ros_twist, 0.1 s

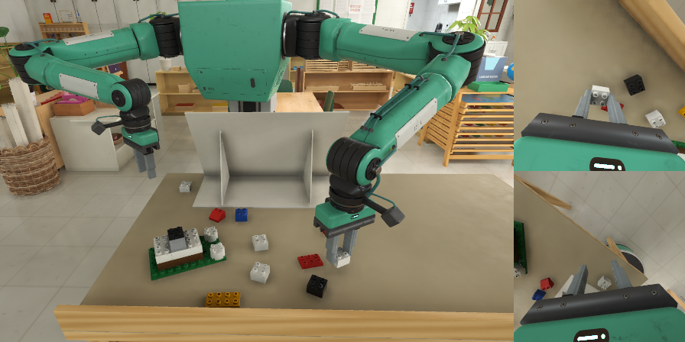R 451 -149 848, -1 0 -100, -49 -87 0, 46. L 587 376 785, 0 0 -100, 64 -77 0, 30. Base. Camera 1081 337 1211, -86 -23 -45, -25 97 -1

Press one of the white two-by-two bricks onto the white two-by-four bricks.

right_twist: {linear: {x: 0.000, y: 0.000, z: 0.000}, angular: {x: 0.00, y: 0.00, z: 0.00}}
right_gripper: {position: 0.046}
left_twist: {linear: {x: 0.029, y: -0.147, z: 0.039}, angular: {x: -0.01, y: 0.00, z: -0.71}}
left_gripper: {position: 0.017}
cmd_vel: {linear: {x: 0.000, y: 0.000}, angular: {z: 0.00}}
